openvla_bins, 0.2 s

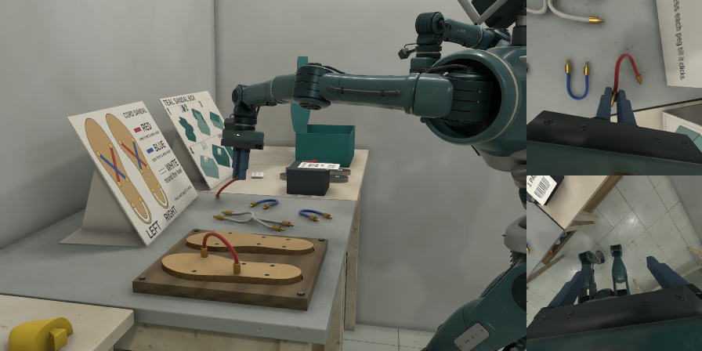R 448 -203 1457, 0 98 21, 68 -16 72, 110. L -64 -1 1413, -9 99 7, -80 -12 59, 11. Base. Camera 375, 0 -98 -21

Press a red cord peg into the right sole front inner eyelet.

128 128 128 128 128 128 255 126 148 123 127 96 121 0 128 128 128
